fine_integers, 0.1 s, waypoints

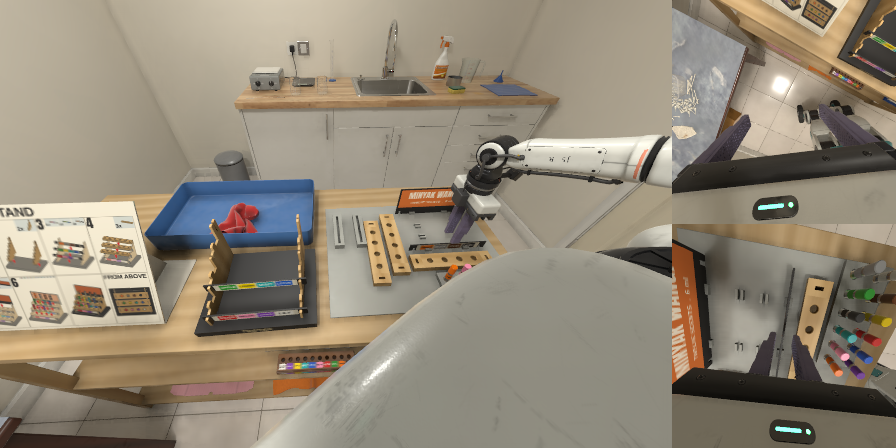R 283 -592 73, 0 0 -100, -84 54 0, 30. L 380 330 324, 0 0 -100, 0 -100 0, 128. Base. Head -37 45. Camera 135 -49 562, 56 -43 -71, -60 -80 0
28278,-59226,7341,-15010,27595,11,3006,38000,32963,32376,31406,16,3,12800,0,0,0,-6467,7858

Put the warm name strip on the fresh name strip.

28229,-59436,6371,-15127,27514,-43,3006,37998,32971,32387,31407,18,-1,12800,-16,-4,-4,-6389,7872
